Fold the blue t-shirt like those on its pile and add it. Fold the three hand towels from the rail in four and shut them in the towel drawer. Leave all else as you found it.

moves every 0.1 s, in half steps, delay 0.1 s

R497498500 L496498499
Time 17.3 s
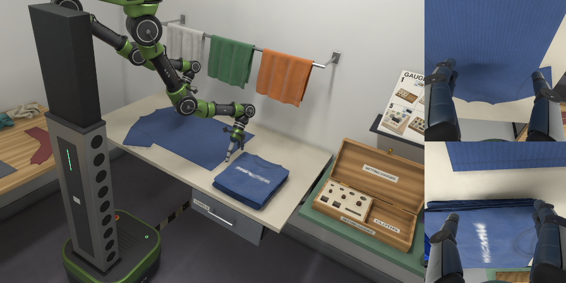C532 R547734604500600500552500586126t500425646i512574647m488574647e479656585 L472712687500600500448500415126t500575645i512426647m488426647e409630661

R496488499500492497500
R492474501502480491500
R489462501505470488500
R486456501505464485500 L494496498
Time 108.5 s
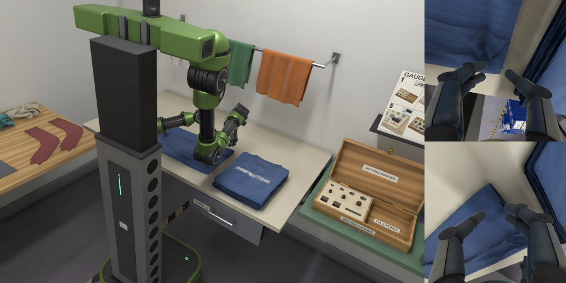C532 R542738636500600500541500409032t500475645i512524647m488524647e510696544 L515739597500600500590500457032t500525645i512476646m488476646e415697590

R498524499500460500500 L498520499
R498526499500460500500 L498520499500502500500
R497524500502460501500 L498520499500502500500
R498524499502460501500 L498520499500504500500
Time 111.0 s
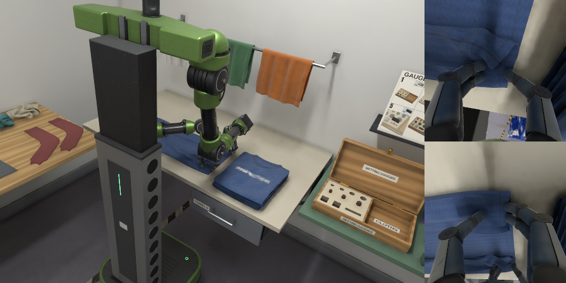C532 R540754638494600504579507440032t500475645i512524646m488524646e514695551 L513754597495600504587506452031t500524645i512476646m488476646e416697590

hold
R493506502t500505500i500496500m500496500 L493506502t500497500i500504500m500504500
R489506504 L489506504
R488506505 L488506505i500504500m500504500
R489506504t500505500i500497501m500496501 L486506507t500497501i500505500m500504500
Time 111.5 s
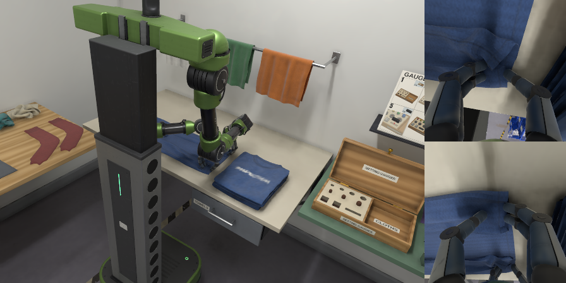C532 R540754638495600504579506440026t500478645i512521646m488521646e514695551 L513754597495600503587506452027t500522645i512478646m488478646e415697590

R489506504t500505500i500497501 L488506505t500497501m500504500
R489504504i500497501m500497501 L488506505t500497501i500504500m500504500
R489506504t500505500i500497500m500496500 L488506505t500496500i500505500m500504500
R490506502t500505500i500496500m500496500 L488506505t500496500m500504500
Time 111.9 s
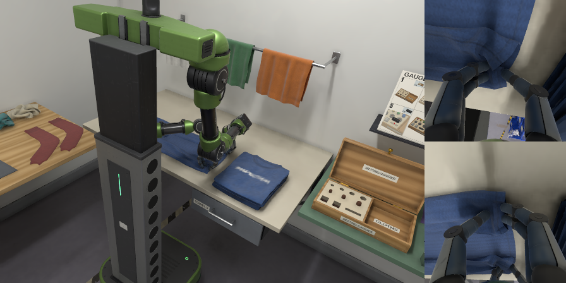C532 R538754639495600504579506440017t500483645i512517646m488517646e514695551 L512754598495600503587506452019t500519645i512483646m488482646e414697590

R490506502t500505500m500496500 L488506505i500504500m500504500
R489504504t500505500i500497501m500496501 L488506505t500497501i500505500m500504501
R489504504t500505500i500498501m500497501 L488506505t500497501m500504500
R490504502t500505500i500497501m500496501 L489506504t500497501i500505500m500504500
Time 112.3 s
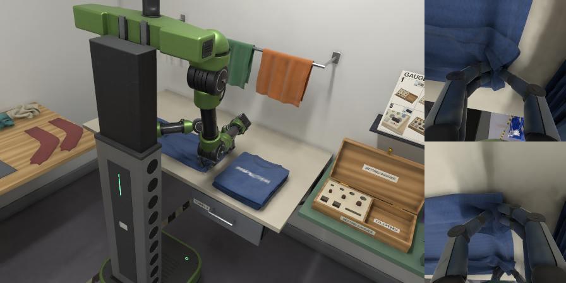C532 R537754640494600504579507440008t500488646i512513646m488513646e514695551 L511754599495600503587506452011t500515645i512487646m488486646e413697590

Rt500506500i500497501m500495500 Lt500501500i500505500m500505500
Rt500506500i500496501m500495500 Li500505500m500505500
Rt500505499i500495500m500494500 Li500506500m500506500
R496506499t500504498i500499499m500498499 L494506500i500506499m500506499
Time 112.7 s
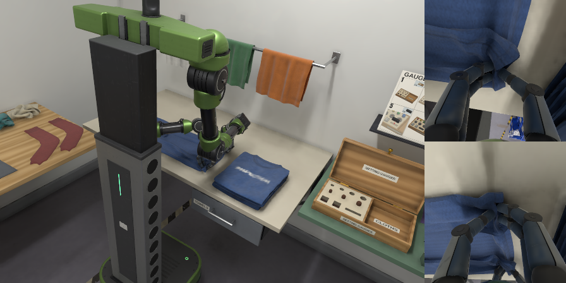C532 R536754641494600504579507440002t500491647i512511647m488510647e514695552 L510754599495600504587506452007t500515645i512491647m488489647e413697590

Rt500511495i500493497m500493497 Lt500501500i500507499m500507499
Rt500517492i500489496m500488495 Li500507499m500507499
Rt500521489i500485494m500484493 Lm500507499
Li500503499m500505499
Lt500493498i500507497m500506497
Lt500487495i500512494m500511494
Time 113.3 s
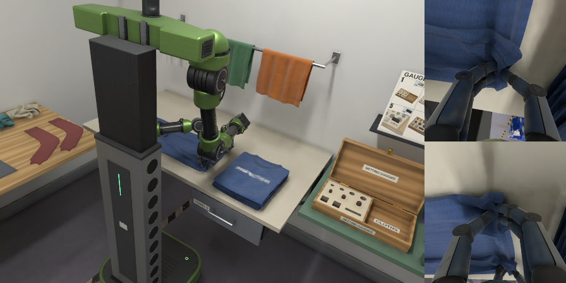C532 R536754641494600504579507440000t500493646i512510646m488510647e514695552 L509754600494600504587507452004t500516645i512496647m488496647e413697590

Lt500482492i500515492m500514492
Lt500483493
Lm500512494
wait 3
R496494499 L494494500
R493480502 L490480502
R485460505 L485460505
R478442510500502500500 L478442510500498500500
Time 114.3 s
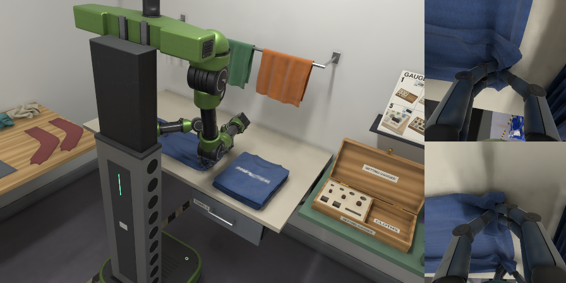C532 R536753641494600503579507440000t500493646i512509646m488510647e513695552 L509753600494600504587507452002t500515644i512496647m488497646e412697590

R473430513500504497500 L471432515500496497500
R467428517 L466428518
R465430520500504497500 L462430520498496499500
R462432523498506499500 L460432521498494499500
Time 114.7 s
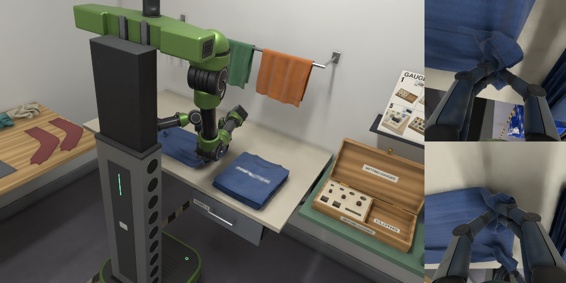C532 R532742643495600503579506438000t500493646i512509646m488510647e513695552 L505742602495600503588506453002t500515644i512496647m488497646e409697589

R461434524498506499500 L459434523498494499500
R459434523497506497500 L458436524498494499500
R458436524497506497500 L457436526498494499500
R455436525 L454438526500494497500
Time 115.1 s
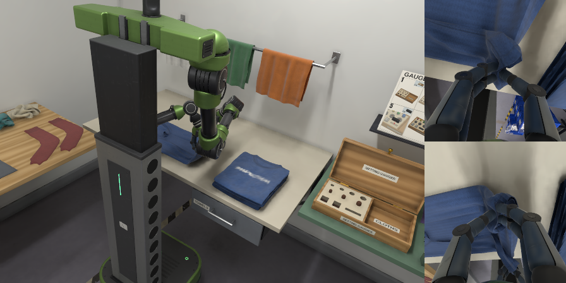C532 R526732647497600502577504436000t500493646i512509646m488510647e512694555 L499732606497600502590504456002t500515644i512497647m488497646e405697588

R454438526498506499500 L452440525500494497500
R452440528498506499500 L451442526498494499500
R450444528498506499500 L451444529498496499500
R450444531500506497500 L448444529498496499500
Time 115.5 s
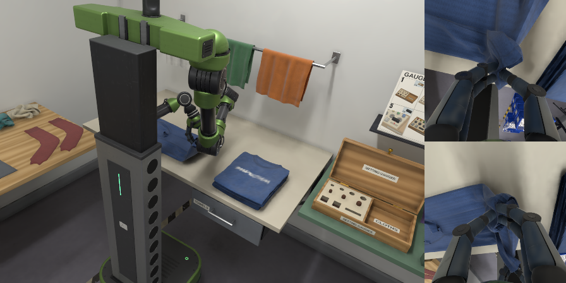C532 R519722652498600501575503433000t500493646i512509646m488510647e511693559 L491722611498600501591502459001t500515644i512497647m488497646e402697586

R447448531497504497500 L447448531498496499500
R447448531498504499500 L444450531498496499500
R444450531498504499500 L443452533498496499500
R444456531 L443456533500496500500
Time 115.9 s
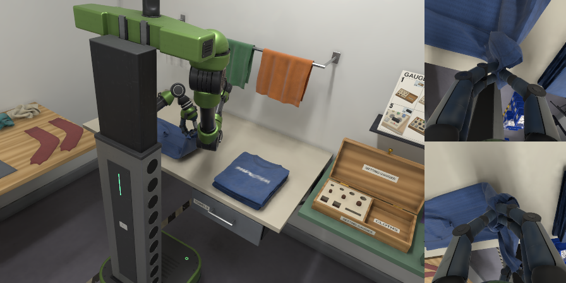C532 R511714657499600500573501432000t500493646i512509646m488510647e510691565 L483714616500600500592500461001t500515644i512497647m488497646e400697584

R450464528 L450464528
R459474523500502500500 L459474523
R473484513 L474486515
L486492507
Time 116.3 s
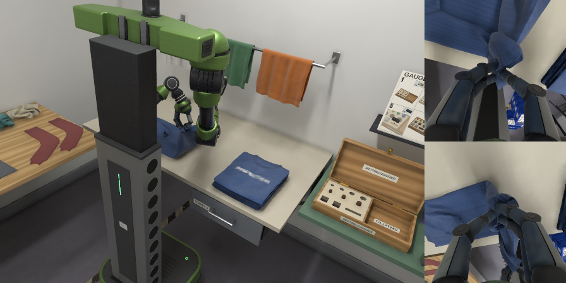C532 R503709661499600500572500431000t500493646i512509646m488510647e508689571 L475709621500600500593500462001t500515644i512497647m488497646e400697582

L494496500500500500500
R498498499
hold
hold
hold
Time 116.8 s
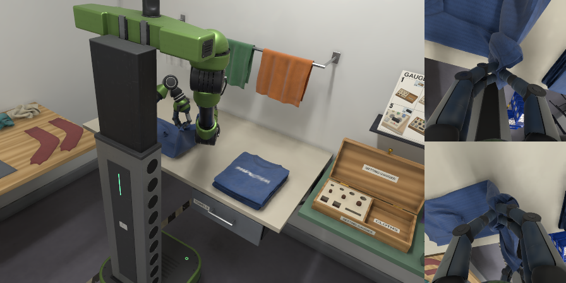C532 R502708662499600500572500430000t500493646i512509646m488510647e507688572 L474708621500600500593500462001t500515644i512497647m488497646e400697582

hold
R503500497 L503500497
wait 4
B500502500
B500508500
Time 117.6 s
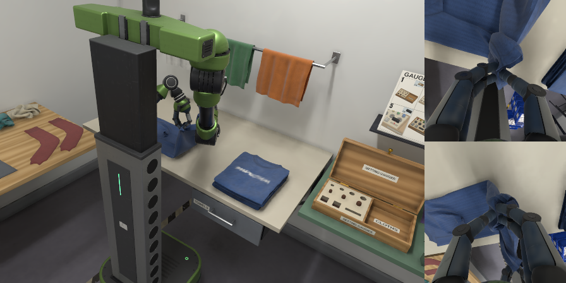C532 R502708662499600500572500430000t500493646i512509646m488510647e507688572 L475708621500600500593500462001t500515644i512497647m488497646e400697582

B501519500
R494498500500500497500 B501531500
B501542500
B502550500
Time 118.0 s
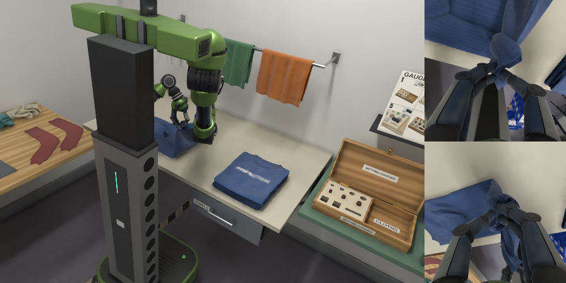C532 R497708665499600500572501430000t500493646i512509646m488510647e501688576 L470708625499600500593501462001t500515644i512497647m488497646e394697586

B502557500
B502561500
B502562500
B503561501
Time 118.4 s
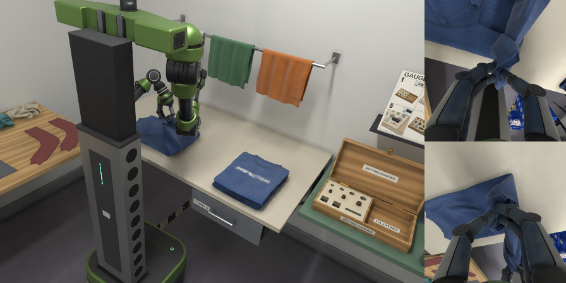C532 R476708679500600500572500430000t500493646i512509646m488510647e481688589 L448708638500600500593500462001t500515644i512497647m488497646e374697599

B502559501
B502554500
B502547500
B502539500
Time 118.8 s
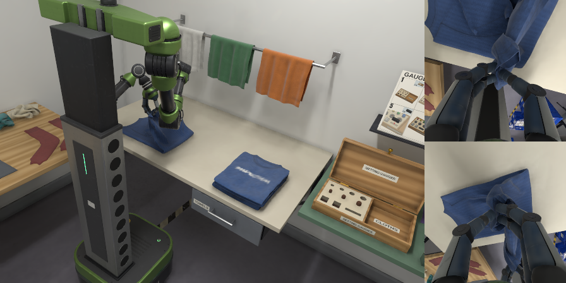C532 R454708693500600500572499430000t500493646i512509646m488510647e460688603 L427708653500600500593500462001t500515644i512497647m488497646e353697613

B501528500
B500517500
hold
hold
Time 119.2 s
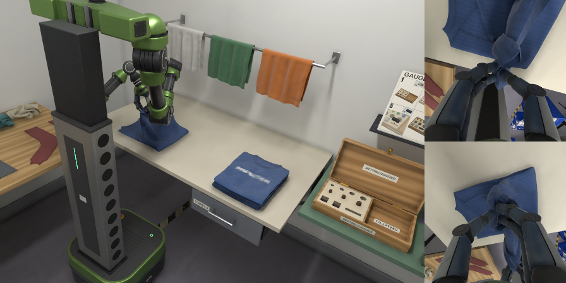C532 R443708701501600500572499430000t500493646i512509646m488510647e449688610 L416708660500600499593500462001t500515644i512497647m488497646e342697621

hold
hold
hold
hold
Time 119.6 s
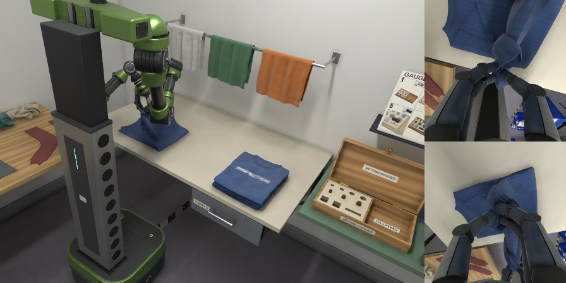C532 R444708700500600500572500430000t500493646i512509646m488510647e449688610 L417708659500600500593500462001t500515644i512497647m488497646e342697620

hold
hold
hold
hold
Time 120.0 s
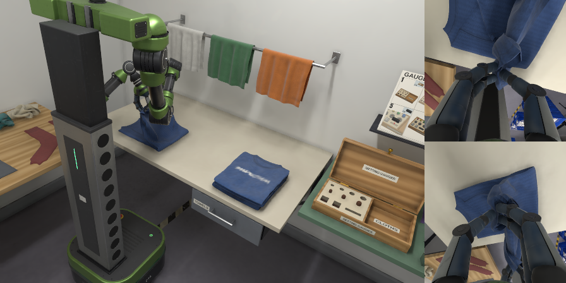C532 R444708700500600500572500431000t500493646i512509646m488510647e449688610 L416708660500600500593500462001t500515644i512497647m488497646e342697620

hold
hold
hold
hold
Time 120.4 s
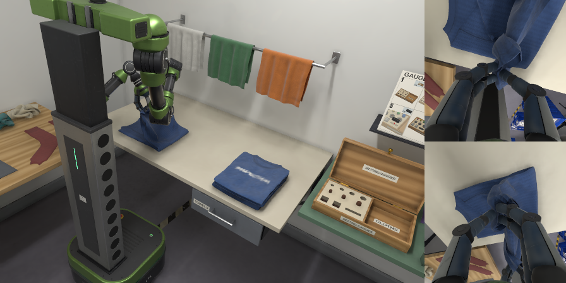C532 R444708700500600500572500430000t500493646i512509646m488510647e449688610 L416708660500600500593500462001t500515644i512497647m488497646e342697620

hold
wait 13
R492500503 L492502503
R482504508 L482504508
R469510518 L470512516498500499500
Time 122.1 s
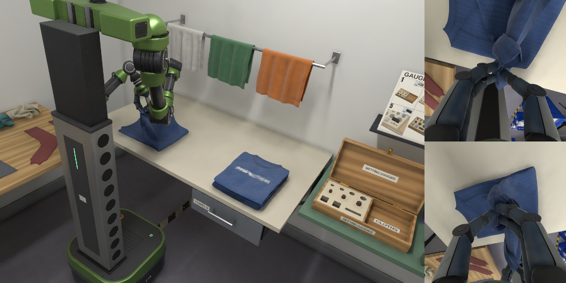C532 R443708701500600500572500430000t500493646i512509646m488510647e449688610 L416709660500600500593500462001t500515644i512497647m488497646e342697620

R459518523498500499500 L459516523
R454524529500500497500 L455524527498498496500
R454528529498500496500 L452528528498498496500
R454532529 L454534526497498495500
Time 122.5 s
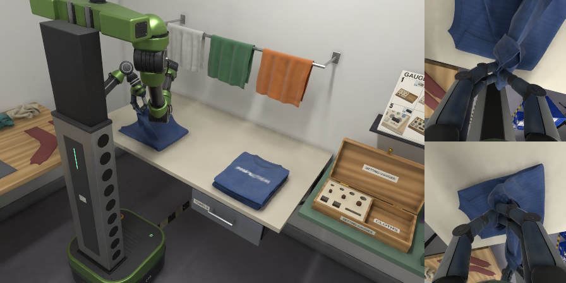C532 R437711705501600499572499430000t500493646i512509646m488510647e447687612 L410711664501600499593498463001t500515644i512497647m488497646e340696617

R457536526498502496500 L457536526497498495500
R458538524498502496500 L458540524497498495500
R461540524498502496500 L459542523495498493500
R462544523498502496500 L460544521495498493500
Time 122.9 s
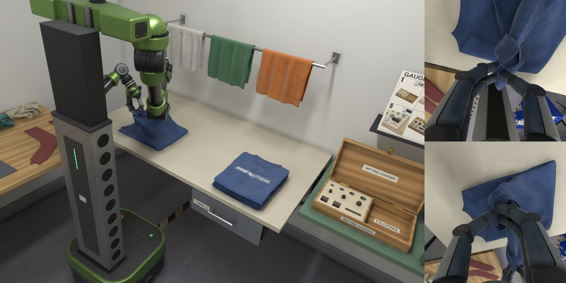C532 R431717709503600497571496430000t500493646i512509646m488510647e444686615 L403717668504600496593495464001t500515644i512497647m488497646e339695611

R465546522497502495500 L463546521495498493500
R466548521498502493500 L465548520495498493500
R469548521 L466550518495498493500
R469550518498502496500 L467552517497496492500
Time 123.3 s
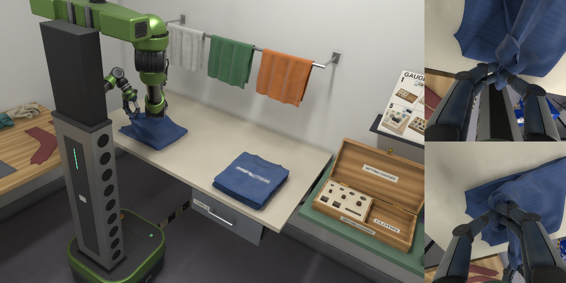C532 R425725713507600495570492429000t500493646i512509646m488510647e441684618 L397725672509599493593489465001t500515644i512497647m488497646e341694607

R470552516498502496500 L470552516497496492500
R473552516497502495500 L471552515495498493500
R473554516 L471554515495498493500
R474554515498500496500 L474554515497498495500
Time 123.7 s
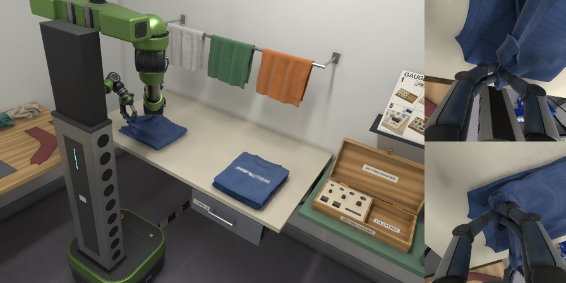C532 R420733716509599494569489429000t500493646i512509646m488510647e439682621 L392733675513599490593484467001t500515644i512497647m488497646e343694604

R477554514498500496500 L475556513497498495500
R478556513 L477556512498498496500
R480554511500500497500 L478556510
R483548507 L482548508
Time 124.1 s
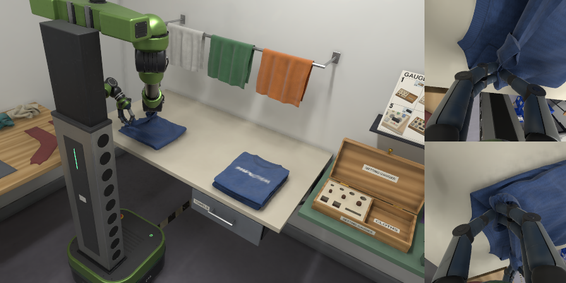C532 R417742719511599492569486429000t500493646i512509646m488510647e436679625 L389742677516598489593481468001t500515644i512497646m488497646e346694604

R488538505 L488540505498500499500
R493524502 L492524503
L497512500500500500500
hold
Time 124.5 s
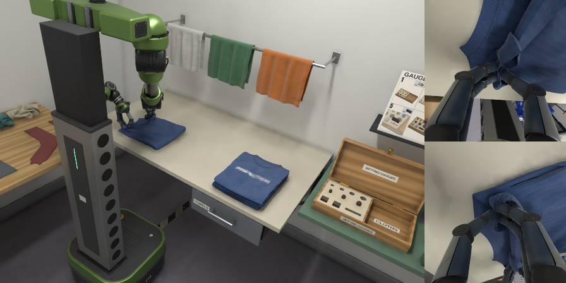C532 R415748720512599492569486429000t500493646i512509646m488510647e435677628 L386749679517598488593480468001t500515644i512497646m488497646e347695605

hold
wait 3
Rt500516491i500490495m500488494 Lt500487495i500510495m500509496
Rt500500497i500502499m500501498 Lt500499498i500495499m500494499
Rt500482499i500516500m500515499 Lt500512501i500479501m500478501
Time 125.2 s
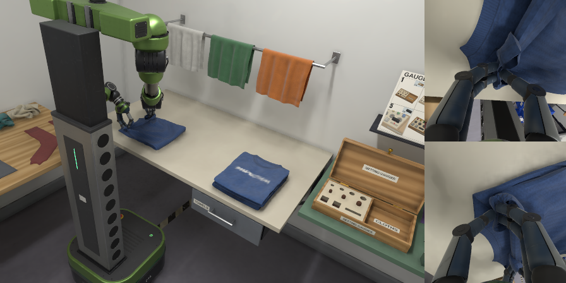C532 R415749720512599492569486429000t500493646i512509646m488510647e435677628 L386749679517598488593480468001t500515644i512497646m488497646e347695605

Rt500475500i500521501m500520500 Lt500517501i500474500m500477500
Rt500476501i500520501m500519501 Lt500517502i500477500m500478501
Rt500487500i500511500m500511500 Lt500509501i500487500
Rt500496500i500504500m500504500 Lt500503500i500495500m500494500
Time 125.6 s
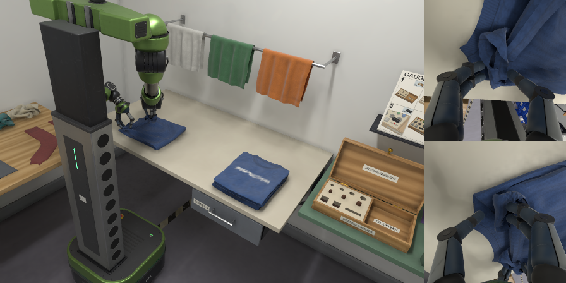C532 R415749720512599492569486429042t500470646i512529647m488529647e435677628 L386749679517598488593480468041t500531646i512472647m488473647e347695605

hold
R498498499 L498498499
R497498500 L497498500
R496498502 L496498502
R495496503 L496498502
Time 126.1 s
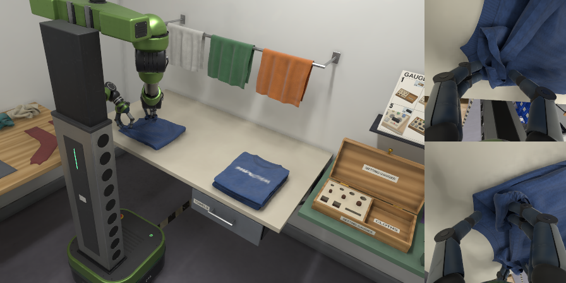C532 R414749720512599492569486429046t500468646i512531647m488531646e435677628 L386749679517598488593480468045t500532645i512470647m488470647e347695605

R493494502 L493496502
R493494502 L493494502
R492492503 L492492503
R492490503 L492490503
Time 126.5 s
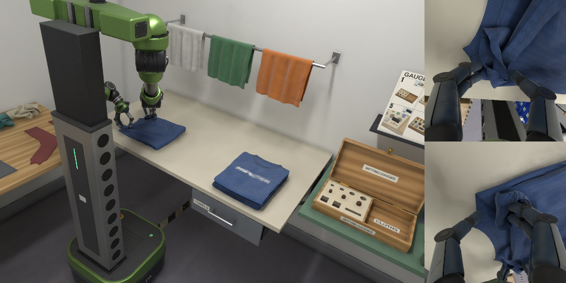C532 R413748721512599492569486429046t500468646i512531647m488531646e434676629 L385749679517598488593480468045t500532645i512470647m488470647e348695606

R492484503 L492486503
R493478502 L492480503
R496470502 L496470502
R498462499 L498462499
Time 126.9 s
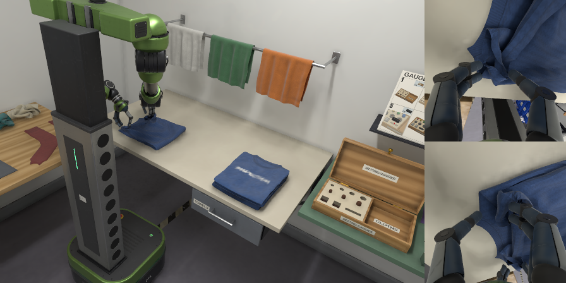C532 R412746722512599492569486429046t500468646i512531647m488531646e434675630 L384747680517598488593480468045t500532645i512470647m488470647e348695606

R504454495 L503454497
R507448492 L507448492
R509452492 L509454492
L508468494
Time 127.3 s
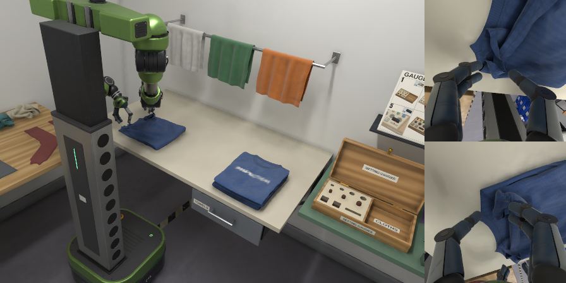C532 R412740722512599492569486429046t500468646i512531647m488531646e434676629 L384740680517598488593480468045t500532645i512470647m488470647e348695607

hold
hold
hold
hold
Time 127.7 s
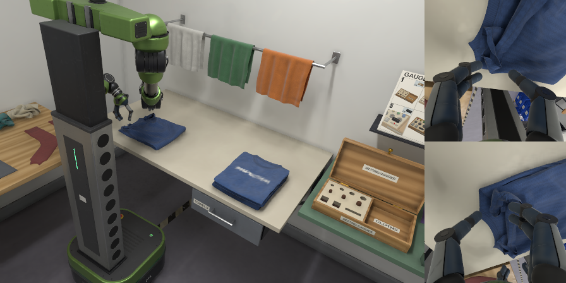C532 R413736722512599492569486429046t500468646i512531647m488531646e434676628 L385736680517598488593480468045t500532645i512470647m488470647e348695607

R501496496 L500498497
R501488496e500490500 L500488497e500490500
R501472496e500472500 L500472497e500474500
R500454497e499456502 L500454497e500456500
R500440497e499446502 L500442497e502448501
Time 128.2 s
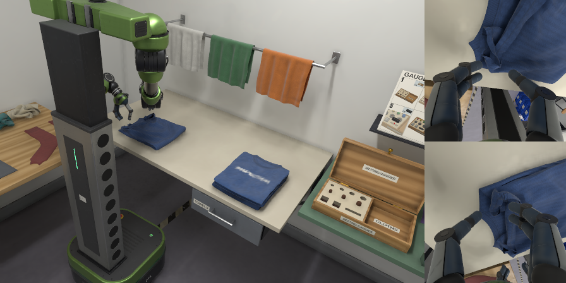C532 R413735721512599492569486429046t500468646i512531647m488531646e434675628 L385735680517598488593480468045t500532645i512470647m488470647e348694607

R500438497e499442502 L501438496e500444503
R501446498e500442503 L503446497e500444500
R501462498e500456503 L501464498e500458500
hold
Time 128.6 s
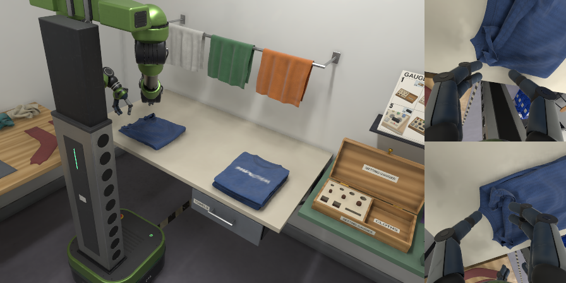C532 R413726721512599492569486429046t500468646i512531647m488531646e434667628 L385726680517598488593480468045t500532645i512470647m488470647e348685607

L500492497
hold
hold
hold
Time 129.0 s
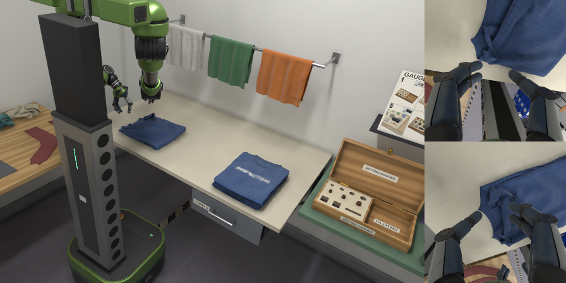C532 R413724722512599492569486429046t500468646i512531647m488531646e434664628 L385724680517598488593480468045t500532645i512470647m488470646e348682607

hold
hold
B503495500
B511484500
B521472500
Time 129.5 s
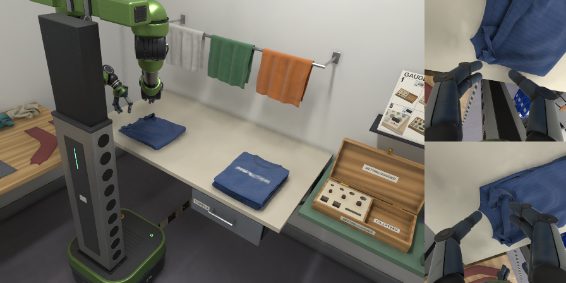C532 R414723722512599492569486429046t500468646i512531647m488531646e435664628 L386724680517598488593480468045t500532645i512470647m488470647e349682607

B528462500
R514502499 B531458500
B529460500
B523468500
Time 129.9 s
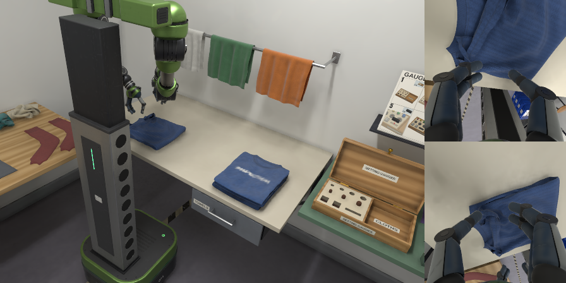C532 R436723723511599492569486429046t500468646i512531647m488531646e453664629 L407724681517598488593481468045t500532645i512470647m488470646e366682608

B514480500
hold
hold
hold
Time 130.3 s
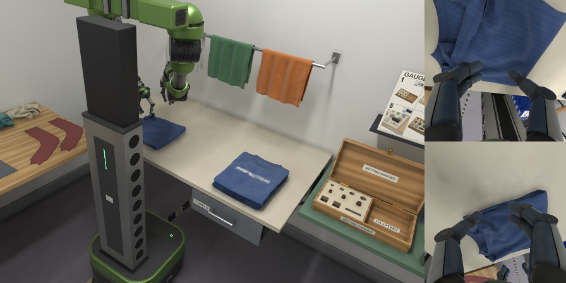C532 R444723724511599492569487429046t500468646i512531647m488531646e465664630 L416723682517598488593481468045t500532645i512470647m488470646e379682609

hold
hold
hold
hold
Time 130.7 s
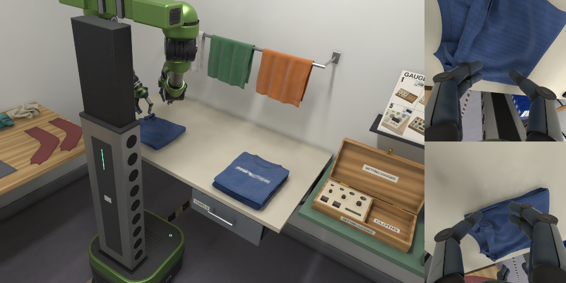C532 R443723724512599492569486429046t500468646i512531647m488531646e464664631 L415724682517598488593480468045t500532645i512470647m488470646e378682609

hold
hold
hold
hold
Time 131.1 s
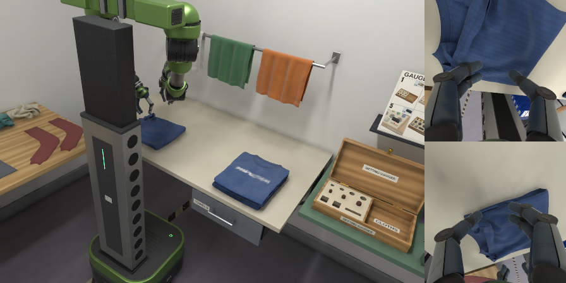C532 R443723724512599492569486429046t500468646i512531647m488531646e464664631 L415724682517598488593480468045t500532645i512470647m488470646e378682609

hold
hold
R500506482502498501500t500503500i500497500m500498500 L502504507506506502500t500498500i500503500m500502500
R499514462502498504500i500498500 L500510518513512503500i500502500
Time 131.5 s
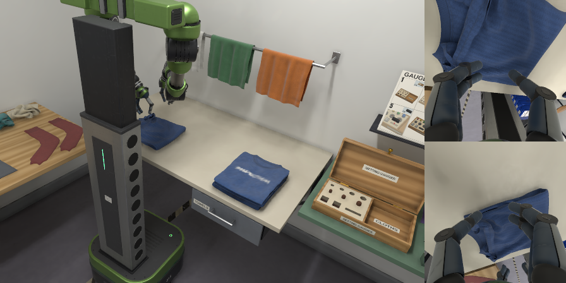C532 R443723724512599492569486429046t500468646i512531647m488531646e464664631 L415724682517598488593480468045t500532645i512470647m488470646e378682609

R498524435505496507500t500508498i500494499m500494499 L500516534522520505500t500492499i500506499m500506499
R499530415505494510500t500502500i500498500m500499500 L503520545529526509500t500498500i500502500m500501500
R501532401506492511500t500508498i500493499m500494499 L505522552533532510500t500492498i500507499m500506499
R502530396506492511500t500499501i500500501m500501501 L508522555535536512500t500501500i500500501m500500501
